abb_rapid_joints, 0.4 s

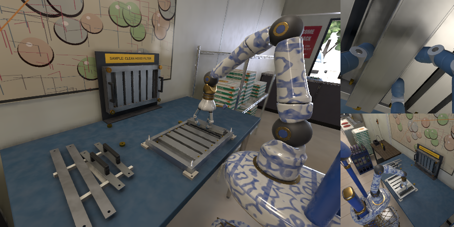R joints 21 15 11 120 -4 46 -96, 422 -75 924, -2 0 -100, 1 100 0, 50, tips 0 -39 147, 26 16 145, -26 16 145. Torso joints 502. Base. Camera 83 651 1301, 58 -71 -39, -75 -65 7
MoveAbsJ [20.9,15.1,10.7,120.3,-4.5,46.4,-96.5], vmax, fine, tool0;
g_MoveTo 50.5;
Set_thumb [0.0,-38.6,146.9];
Set_index [26.2,16.0,145.3];
Set_middle [-25.9,16.1,145.5];
Set_torso [502.0];
Set_base [0.0,0.0,0.0];

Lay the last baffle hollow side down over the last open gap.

MoveAbsJ [20.7,16.1,10.6,120.8,-4.8,44.9,-96.1], vmax, fine, tool0;
g_MoveTo 35.0;
Set_thumb [0.0,-23.5,143.0];
Set_index [24.8,5.6,143.3];
Set_middle [-25.6,6.2,144.0];
